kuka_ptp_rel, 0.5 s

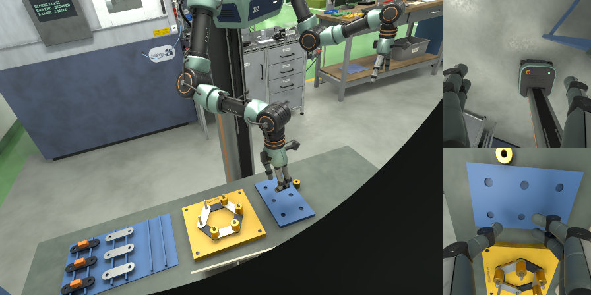R joints -2 30 90 30 -88 25, 408 -416 86, 0 0 -100, 91 -43 0, 39, tips 0 -29 145, 12 27 147, -12 27 147. L joints 18 4 97 4 -115 91, 497 260 210, 0 0 -100, 0 -100 0, 126, tips 0 75 145, 12 -74 147, -12 -74 147. Torso joints 945. Base. Camera 738 -942 680, -59 56 -58, 75 65 -14

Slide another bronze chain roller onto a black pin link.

R: PTP_REL {A1 3.89, A2 -14.89, A3 -1.35, A4 -14.96, A5 -2.58, A6 -2.86}
R: GRIP(38.9)
L: PTP_REL {A1 -0.08, A2 -0.12, A3 0.20, A4 -0.15, A5 -0.09, A6 -0.02}
